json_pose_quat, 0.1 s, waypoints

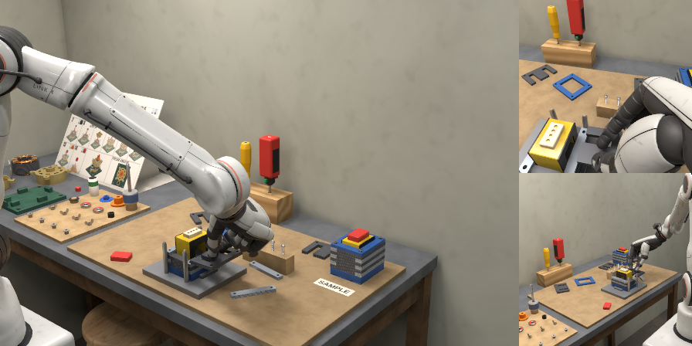R 488 -206 898, 1 53 -85, 99 -12 -6, 0, tips 19 53 177, 23 81 178, 9 64 89, -15 61 79, -31 60 72. Base. Camera -414 -1049 1496, 73 59 -33, 62 -78 -2
{"arm": {"position": [0.488, -0.206, 0.898], "rotation": [0.205, -0.724, -0.632, -0.188], "gripper": 0.000, "thumb": [0.019, 0.053, 0.177], "index": [0.023, 0.081, 0.178], "middle": [0.009, 0.064, 0.089], "ring": [-0.015, 0.061, 0.079], "little": [-0.031, 0.060, 0.072]}, "base": [0.000, 0.000, 0.000]}

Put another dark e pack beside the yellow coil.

{"arm": {"position": [0.490, -0.190, 0.896], "rotation": [0.205, -0.725, -0.630, -0.188], "thumb": [0.023, 0.071, 0.171], "index": [0.026, 0.063, 0.172], "middle": [0.009, 0.063, 0.090], "little": [-0.031, 0.059, 0.072]}}
